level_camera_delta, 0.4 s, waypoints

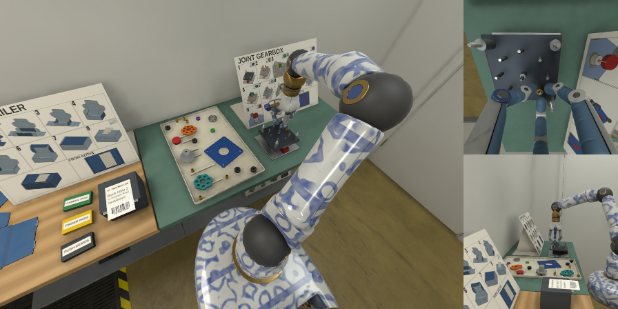R 206 531 563, 0 100 0, 5 0 100, 16, tips 0 -16 146, 14 8 147, -14 9 146. Base. Camera 613, 0 80 60, 100 0 0

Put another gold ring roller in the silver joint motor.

R485451486500501500501t500500500i500500500m500500500
